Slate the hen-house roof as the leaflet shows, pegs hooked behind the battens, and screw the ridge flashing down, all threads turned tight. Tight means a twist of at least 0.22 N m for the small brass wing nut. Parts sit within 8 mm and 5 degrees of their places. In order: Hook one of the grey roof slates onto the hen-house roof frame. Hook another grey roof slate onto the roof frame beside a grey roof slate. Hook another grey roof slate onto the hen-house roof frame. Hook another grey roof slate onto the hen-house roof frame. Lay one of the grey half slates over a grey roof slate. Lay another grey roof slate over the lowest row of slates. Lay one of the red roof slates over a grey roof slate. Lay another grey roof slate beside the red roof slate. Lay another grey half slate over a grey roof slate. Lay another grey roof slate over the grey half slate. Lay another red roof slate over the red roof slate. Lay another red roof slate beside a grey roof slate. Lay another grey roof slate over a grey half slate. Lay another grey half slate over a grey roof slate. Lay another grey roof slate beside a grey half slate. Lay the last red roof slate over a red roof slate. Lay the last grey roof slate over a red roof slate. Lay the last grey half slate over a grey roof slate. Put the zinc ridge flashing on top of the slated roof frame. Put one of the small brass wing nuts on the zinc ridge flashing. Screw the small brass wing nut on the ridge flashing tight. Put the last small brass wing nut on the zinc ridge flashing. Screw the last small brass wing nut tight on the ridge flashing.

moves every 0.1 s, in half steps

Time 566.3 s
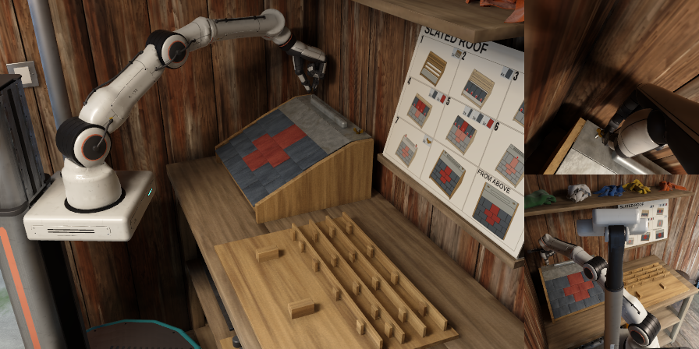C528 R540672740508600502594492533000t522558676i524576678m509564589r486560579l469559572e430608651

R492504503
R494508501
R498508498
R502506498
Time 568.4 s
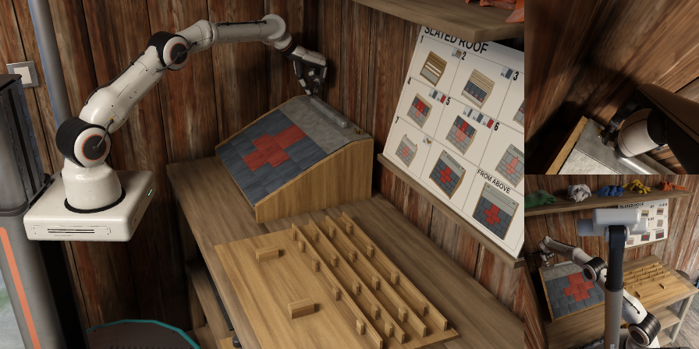C528 R541676740508600503594491533000t522558676i524576678m509564589r486560579l469559572e430610651

R495500493
R499500494
R501500496
R502500498
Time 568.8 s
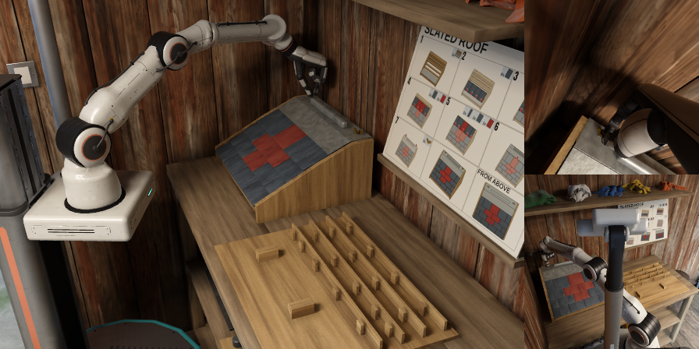C528 R541676740508600503594492533000t523558676i524576678m509564589r486560579l469559572e430610651

R500498500
R498498502
R496496503
R494496503
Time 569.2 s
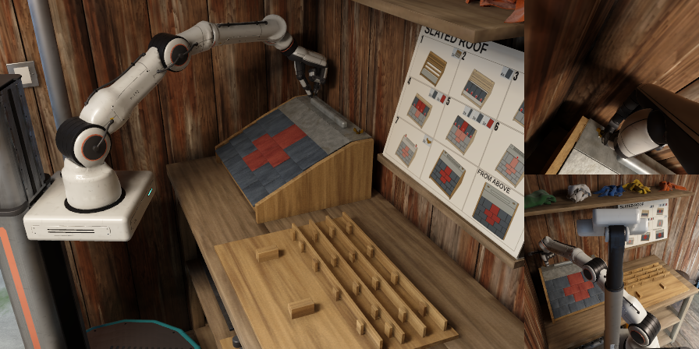C528 R541677740508600502594492533000t523558676i524576678m509564589r486560579l469559572e431611652

R492496501
R492496499
R491496497
R495498497
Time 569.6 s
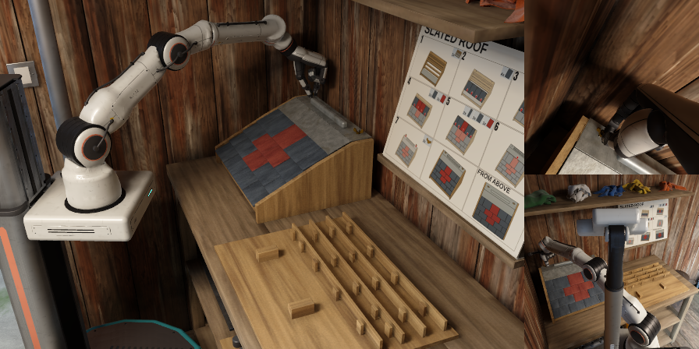C528 R541677740508600502594491533000t523558676i524576678m509564589r486560579l469559572e430610652

R497498496
hold
hold
R498498498
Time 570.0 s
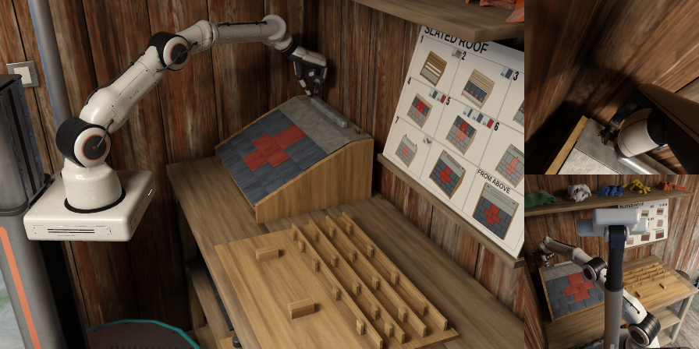C528 R541677740508600502594492533000t523558676i524576678m509564589r486560579l469559572e431610651

hold
R498500498502500500500
R497502496
R497504496
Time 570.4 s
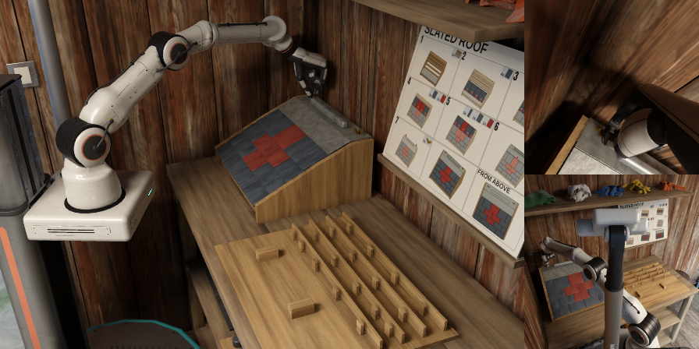C528 R541678740508600503594491533000t523558676i524576678m509564589r486560579l469559572e431610651

R498504498
R498506498
R498506498
R498496498
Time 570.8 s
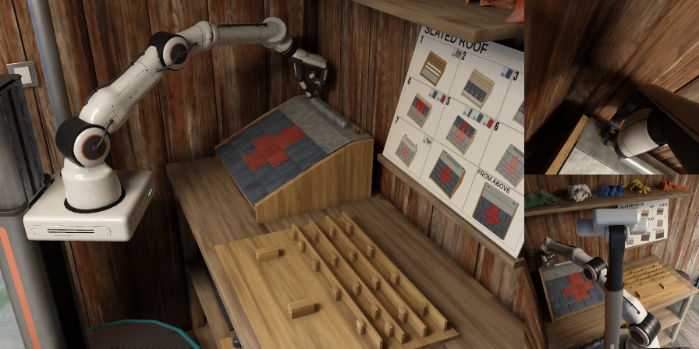C528 R541678740508600503594491533000t523558676i524576678m509564589r486560579l469559572e431610651

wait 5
Rt503521492i503478490
Rt501505498i501495498
Rt500499500i500501500
R497498496t501499500i501501500
Rt501498500i500501500
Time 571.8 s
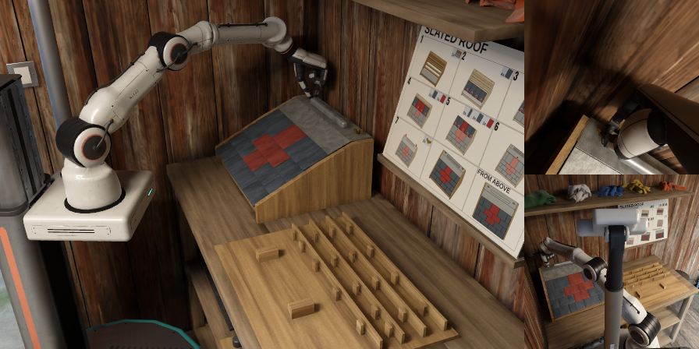C528 R541678740508600503594491533000t522556676i524578678m509564589r486560579l469559572e431610651

Rt501498500i500502500
Rt500492500i499507500m500500503r500499502l500499502
Rt499486500i498514499m500498509r500495505l500499505
Rt499483500i498517500m500499506r500498509l501497506
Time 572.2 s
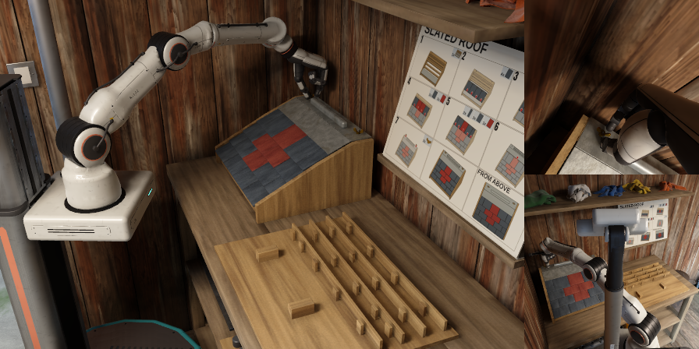C528 R541678740508600503594491533009t522545676i523588677m509563595r486557583l469558576e431610651

Rm499498509r500499506l501497508
Rm499499507r500500503l501498505
Rm500499507r500500503l501499505
R498496498502504500500
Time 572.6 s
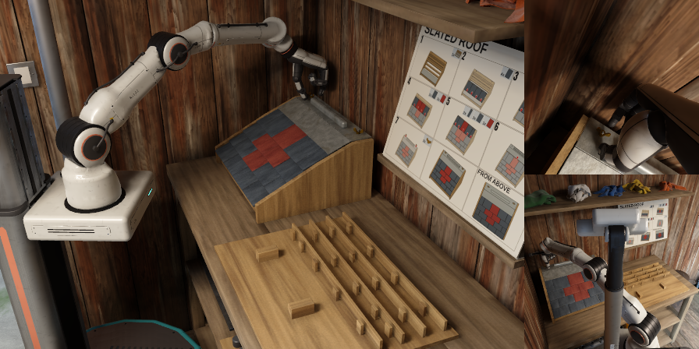C528 R541678740508600503594491533022t522536676i522598678m509561603r486557590l470555583e431610651

R500494498510516498500m500500503r500500503
R499494496517528495500r500500503
R497494494519530495500r500500503
R493496493519530495500m500501500
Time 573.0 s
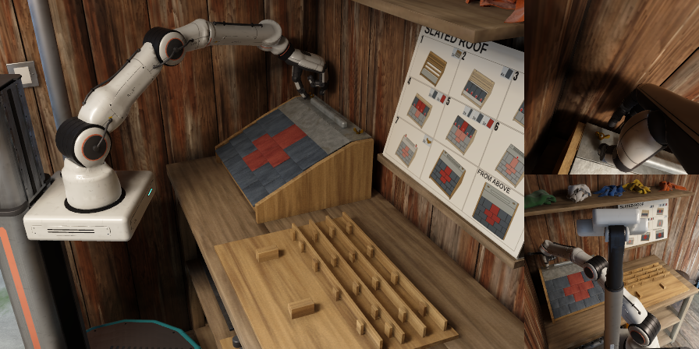C528 R541677740512598514598486512022t522536676i522598678m509561605r486557593l470555584e428606650

R495496493519532495500
R495496495519532495500
R495496495519532495500
R493498493519530495500
